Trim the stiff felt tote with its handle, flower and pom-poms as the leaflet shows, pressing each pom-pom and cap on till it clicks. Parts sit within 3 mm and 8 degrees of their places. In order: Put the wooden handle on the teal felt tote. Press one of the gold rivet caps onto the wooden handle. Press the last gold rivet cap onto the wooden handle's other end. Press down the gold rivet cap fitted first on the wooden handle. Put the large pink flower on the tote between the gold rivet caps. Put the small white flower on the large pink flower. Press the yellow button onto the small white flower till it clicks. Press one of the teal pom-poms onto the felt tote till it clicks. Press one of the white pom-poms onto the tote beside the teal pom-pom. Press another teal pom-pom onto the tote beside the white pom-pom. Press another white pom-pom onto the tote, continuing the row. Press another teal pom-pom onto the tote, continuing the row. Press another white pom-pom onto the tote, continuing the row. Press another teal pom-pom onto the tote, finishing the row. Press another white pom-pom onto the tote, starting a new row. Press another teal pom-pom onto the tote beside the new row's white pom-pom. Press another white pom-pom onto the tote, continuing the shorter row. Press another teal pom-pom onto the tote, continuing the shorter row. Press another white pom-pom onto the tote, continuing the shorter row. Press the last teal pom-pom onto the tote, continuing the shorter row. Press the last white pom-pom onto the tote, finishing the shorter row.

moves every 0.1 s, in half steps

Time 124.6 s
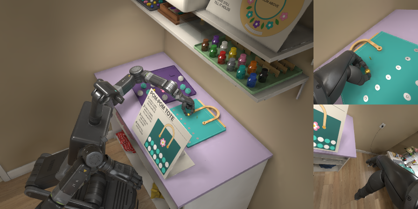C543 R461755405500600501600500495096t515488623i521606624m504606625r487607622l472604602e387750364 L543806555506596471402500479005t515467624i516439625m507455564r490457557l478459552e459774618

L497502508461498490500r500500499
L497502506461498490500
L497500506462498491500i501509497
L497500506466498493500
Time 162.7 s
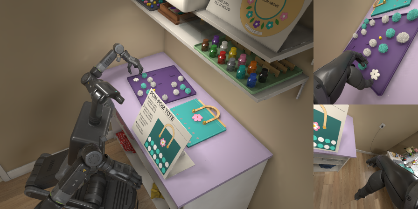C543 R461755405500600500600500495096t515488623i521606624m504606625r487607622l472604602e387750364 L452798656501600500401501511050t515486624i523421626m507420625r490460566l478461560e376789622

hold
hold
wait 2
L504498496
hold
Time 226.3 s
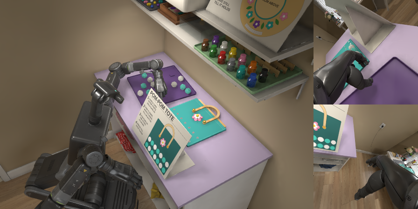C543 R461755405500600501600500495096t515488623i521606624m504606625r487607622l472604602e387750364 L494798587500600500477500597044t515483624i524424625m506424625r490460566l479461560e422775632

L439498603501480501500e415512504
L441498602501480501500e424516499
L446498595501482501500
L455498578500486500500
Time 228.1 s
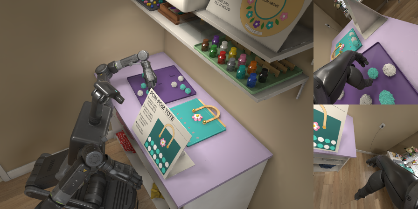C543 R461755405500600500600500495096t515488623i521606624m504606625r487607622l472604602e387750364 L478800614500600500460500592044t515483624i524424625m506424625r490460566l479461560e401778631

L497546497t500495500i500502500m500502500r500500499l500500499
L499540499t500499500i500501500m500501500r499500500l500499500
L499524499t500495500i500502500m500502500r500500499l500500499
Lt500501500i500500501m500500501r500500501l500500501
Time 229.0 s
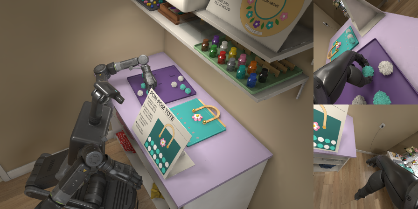C543 R461755405500600500600500495096t515488623i521606624m504606625r487607622l472604602e387750364 L478807613500600500460500592031t515476625i524431626m506430626r490460566l479461560e398778630

Lt500494498m500503498l500500499
Lt501480494i499508497m500509496r500500498l500500498
Lt503467488i498514495m499514494r500500497l501500497
Lt503468488i498515495m499515494r500500497
Lt502476493i498511497m500512496r500500497l501499497
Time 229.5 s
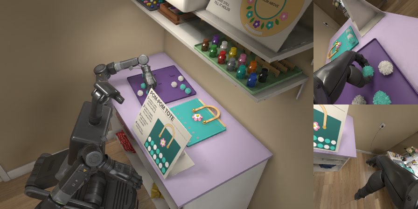C543 R461755405500600500600500495096t515488623i521606624m504606625r487607622l472604602e387750364 L478807613500600500460500592028t515474624i524432625m506430625r490460563l479461557e398778630

Lm500512496r500500497
Lr500500497l501499498
Lr500500497l500500498
hold
Lr500499497l500500498
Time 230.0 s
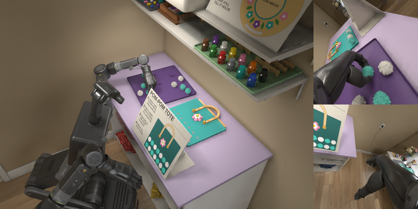C543 R461755405500600500600500495096t515488623i521606624m504606625r487607622l472604602e387750364 L478807613500600500460500592028t515474624i523432625m506430625r490460559l479460554e398778630

L501484499
L501458499
L508436488500502500500r499499499l500499499
L516430470501506501500
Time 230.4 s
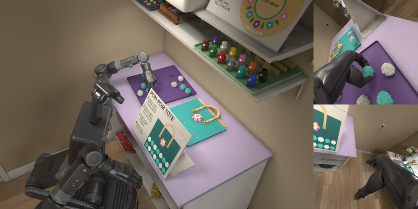C543 R461755405500600500600500495096t515488623i521606624m504606625r487607622l472604602e387750364 L478801613500600500460500592028t515474624i523432625m506430625r490459557l479460552e400777631

L530444443501510501500
L544468420500512500500r500499499l500499499
L554488405500516500500
L557498400500516500500
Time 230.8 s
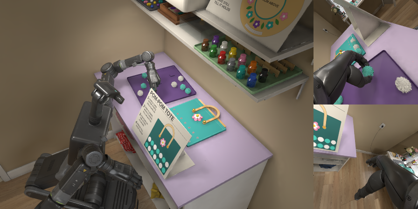C543 R461755405500600500600500495096t515488623i521606624m504606625r487607622l472604602e387750364 L486793599500600500468500595028t515474624i523432625m506430625r490458556l478458551e413776632

L558500400500516500500
L557500400500516500500t502474492i499512497m500513496r500499500
L556498398499518499500t502476492m500512496
L556498398499518499500e595486479
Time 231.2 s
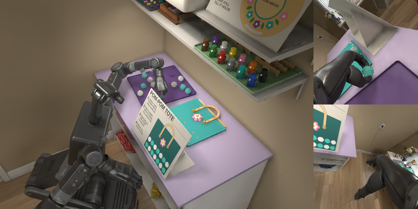C543 R461755405500600500600500495096t515488623i521606624m504606625r487607622l472604602e387750364 L498793579500600501479499598028t515474624i524432625m506430625r490457556l478458551e431774630

L556498401499516499500t502475491m499513495
L556496401499516499500t502476492
L555498402500516500500
L556498401500518500500
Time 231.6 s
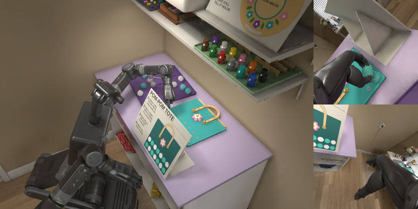C543 R461755405500600500600500495096t515488623i521606624m504606625r487607622l472604602e387750364 L509793560499600500490500600028t515474624i524431625m505430625r490457556l478458551e450772623

L555498402499516499500e592488444
L553498401499516499500e588486437
L553498401499516499500t502473491i498514496m500514495e583484431
L553498401499518499500t502470489i498515496m500516494e583490422
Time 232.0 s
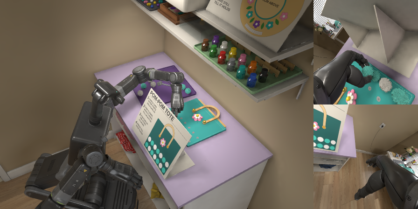C543 R461755405500600500600500495096t515488623i521606624m504606625r487607622l472604602e387750364 L520793540499600500502500600028t515474624i524431625m505430625r490457556l478458551e468769611

L550500409499516499500t503467487i498517495m500517493e573492423
L542498424500512497500
L529496449500508497500
L511496476
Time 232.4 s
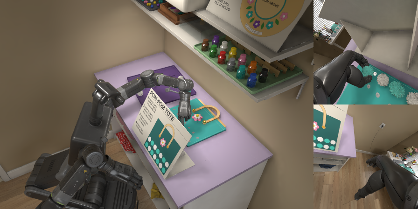C543 R461755404500600501600500495096t515488623i521606624m504606625r487607622l472604602e387750364 L529793525500600500511500599028t515474624i524432625m506430625r490457556l478458551e480768597

Lt503470489i498515495m500516494r500500499
Lt502477493i498511497m500512496
hold
hold
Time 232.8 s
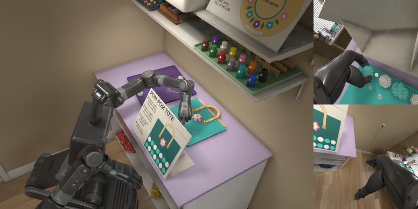C543 R461755405500600501600500495096t515488623i521606624m504606625r487607622l472604602e387750364 L529793524500600500511500599028t515474624i523432625m506430625r490457556l478458551e481768597

Li499511497
L497498503
L497498506
hold
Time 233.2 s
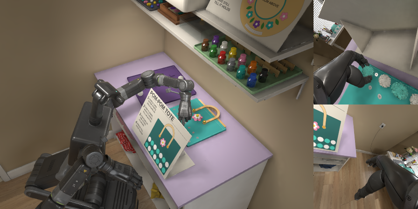C543 R461755405500600501600500495096t515488623i521606624m504606625r487607622l472604602e387750364 L529793525500600500511500599028t515474624i524432625m506430625r490457556l478458551e480768597

hold
hold
L499520501
L497542503
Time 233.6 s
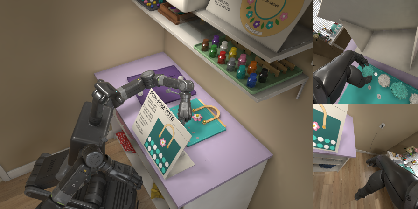C543 R461755405500600501600500495096t515488623i521606624m504606625r487607622l472604602e387750364 L529796525500600500511500599028t515474624i524432625m506430625r490457556l478458551e480768597

L497552503
L497546503
L497536503500500500500
L499528501
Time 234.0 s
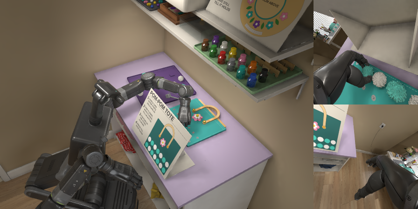C543 R461755405500600501600500495096t515488623i521606624m504606625r487607622l472604602e387750364 L529804525500600500511500599028t515474624i524432625m506430625r490457556l478458551e479773599

L499524501t502474491i498512496m500513495
L499530501t503471490i498514496m500515495
Lt503468487i498515495m500516494
L500526503t504466487i498516495
hold
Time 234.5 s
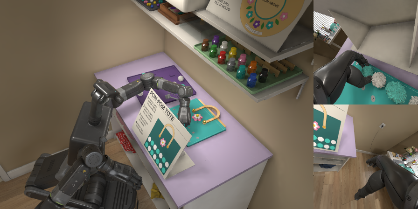C543 R461755405500600501600500495096t515488623i521606624m504606625r487607622l472604602e387750364 L529805525501600499511501599028t515475624i524432625m507431624r490457556l478458551e479774599

Lm499516494
hold
L500520503
L500506503e499494499
L500496503
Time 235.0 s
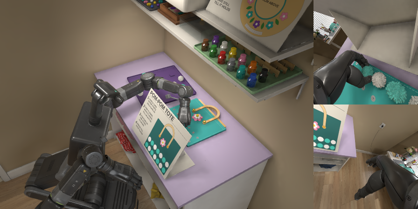C543 R461755405500600501600500495096t515488623i521606624m504606625r487607622l472604602e387750364 L529805525500600500511500599028t515474624i524432625m506431624r490457556l478458551e479774599

L500488503
L500484503
hold
hold
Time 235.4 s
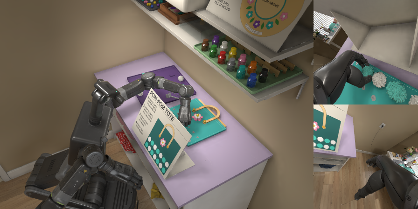C543 R461755405500600501600500495096t515488623i521606624m504606625r487607622l472604602e387750364 L529803525500600500511500599028t516474624i524432625m506430625r490457556l478458551e479773598

L496492501
hold
hold
L497502500t502476492i498512497m500512496
L497508500t500493498i500503499m500504499
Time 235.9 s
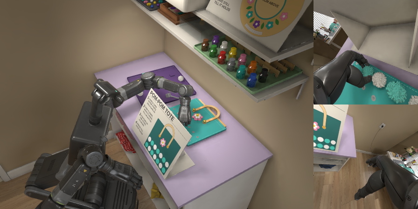C543 R461755405500600501600500495096t515488623i521606624m504606625r487607622l472604602e387750364 L529803525500600500511500599028t515474624i524432625m506430625r490457556l478458551e479773599

L499508501t500501500i500499500m500499500
Lt500501500i500499500m500499500
L499500501t500501500i500498500m500498500
Lt500502500i500498500m500498500
Lt500504500i500496500m500496500
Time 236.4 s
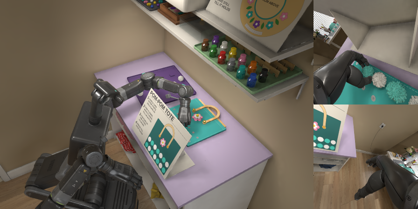C543 R461755405500600501600500495096t515488623i521606624m504606625r487607622l472604602e387750364 L529805525500600500511500599034t515477624i524429625m506428625r490457556l478458551e479773599

Li500497500
L497496503t500505500r500502502l500501502
L495474507t500504500i500498500m500499500r500501503l501502503
L488454516500498500500r500502507l501502505
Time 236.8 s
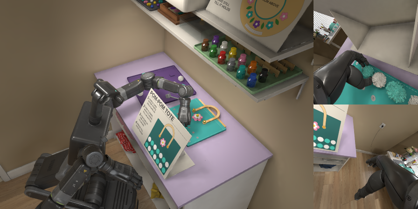C543 R461755405500600501600500495096t515488623i521606624m504606625r487607622l472604602e387750364 L529803525500600500511500599042t515482624i524426625m506424625r490459557l478459553e479773599

L467458544500494500500t500501500i500498500l500501503
L444480572500492500500l500500502e443496568
L432494591500490500500r500500502l500500502e422500581
L430498593500490500500r500500502
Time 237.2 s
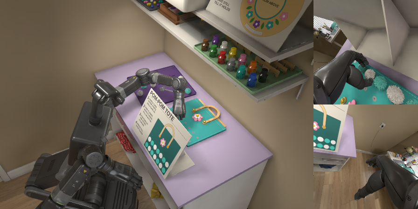C543 R461755405500600501600500495096t515488623i521606624m504606625r487607622l472604602e387750364 L520798537500600500506500600044t515483624i524424625m506424625r490460563l478460556e469771610

L429496591500490500500r500500502
L429500591500490503500r500500502l500500502
L429500591500490503500r500500502
L430498590500490500500
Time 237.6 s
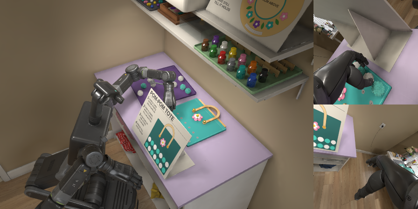C543 R461755405500600501600500495096t515488623i521606624m504606625r487607622l472604602e387750364 L506798555500600500499500600044t515483624i524424625m506424625r490460565l478461559e451773623

L429498591500490500500l501500501
L429498591501490501500
L430498593501490501500
L430498590501490501500
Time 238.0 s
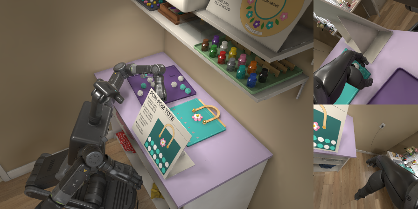C543 R461755405500600501600500495096t515488623i521606624m504606625r487607622l472604602e387750364 L493798573500600500492500600044t515483624i524424625m506424625r490460566l479461559e430775630

L429498591500490500500
L430498590500490500500e401508506
L432498591501488501500e405514499
L432498589500490503500
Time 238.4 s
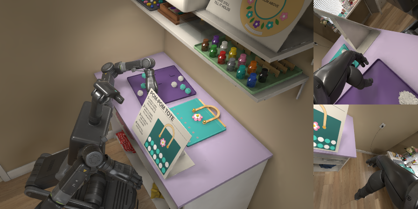C543 R461755405500600501600500495096t515488623i521606624m504606625r487607622l472604602e387750364 L479798591501600500485500599044t515483624i524424625m506424625r490460566l479461559e409776632

L430498590500490503500
L432498589500490500500
L442498576501492501500
L454498560501494501500
